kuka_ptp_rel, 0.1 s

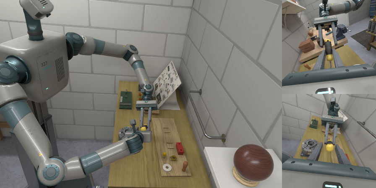R joints 46 19 -52 85 -82 62 -73, 607 100 238, -11 89 -44, 95 22 21, 55. L joints 61 57 -91 102 -30 22 -104, 603 145 224, 28 -88 -38, -95 -21 -21, 30. Torso joints 916. Camera 843 -751 1043, -25 80 -54, 93 35 8

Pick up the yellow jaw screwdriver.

R: PTP_REL {A1 -0.01, A2 -0.17, A3 -0.08, A4 -0.20, A5 -0.06, A6 -0.09, A7 -0.09}
L: GRIP(19.8)
